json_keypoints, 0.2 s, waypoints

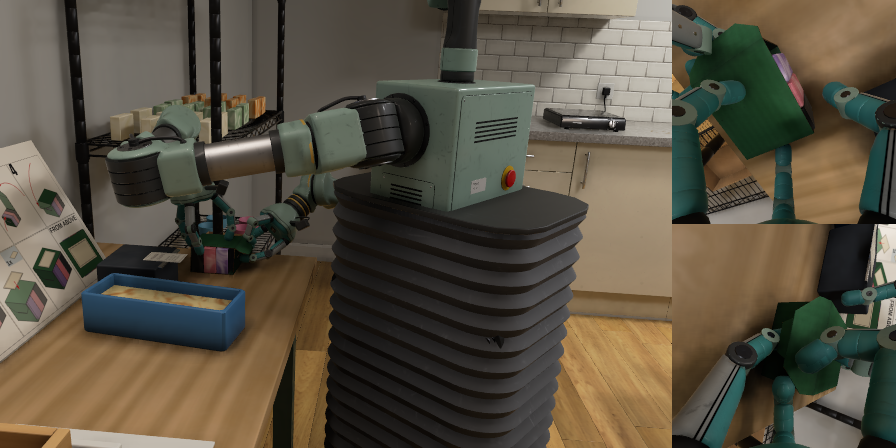R 374 215 808, 6 86 -52, 71 33 63, 10, tips 0 0 147, 16 10 108, -17 9 108. L 416 282 845, -17 -15 -97, -62 78 -1, 77, tips 0 46 146, 41 -23 146, -40 -24 147. Base. Camera -595 983 1258, 65 -70 -29, -73 -69 4
{"right": {"points": [367.4, 112.2, 869.5, 363.9, 209.9, 798.4, 384.8, 219.7, 816.9], "thumb": [0.0, 0.0, 146.6], "index": [16.5, 9.8, 108.5], "middle": [-16.8, 9.2, 108.2]}, "left": {"points": [436.8, 299.9, 962.2, 385.8, 320.2, 845.0, 446.0, 244.6, 845.6], "thumb": [0.0, 46.2, 146.1], "index": [40.6, -22.6, 146.4], "middle": [-39.8, -23.7, 147.0]}, "base": [0.0, 0.0, 0.000]}

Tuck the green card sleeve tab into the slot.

{"right": {"points": [356.8, 104.2, 868.3, 353.3, 201.9, 797.2, 374.0, 211.6, 815.5], "thumb": [0.0, -0.1, 146.3], "index": [16.4, 10.0, 108.7], "middle": [-17.0, 9.2, 108.2]}, "left": {"points": [435.8, 299.2, 959.0, 386.0, 320.5, 841.8, 445.5, 245.6, 841.9], "thumb": [0.0, 46.3, 146.1], "index": [40.0, -22.9, 146.5], "middle": [-39.8, -23.4, 147.2]}, "base": [0.1, 0.2, 0.000]}
